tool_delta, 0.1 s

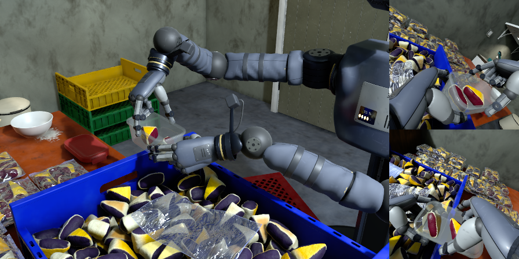R -105 422 875, 20 95 -24, -76 0 -64, 60, tips 15 -4 125, 15 96 125, 6 45 63, -11 43 56, -22 42 51. L -74 458 837, -62 31 72, 76 0 65, 71, tips 15 -3 124, 24 -89 125, 6 -89 125, -10 -40 60, -21 -39 54. Camera 1352, -1 44 90, 100 1 0

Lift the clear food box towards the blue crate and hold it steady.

R500500500500500500486t500504501i500496501m500500500r500500500l500500500 L500500500500500500485t501484500i499510500m500505499r500499498l500499499
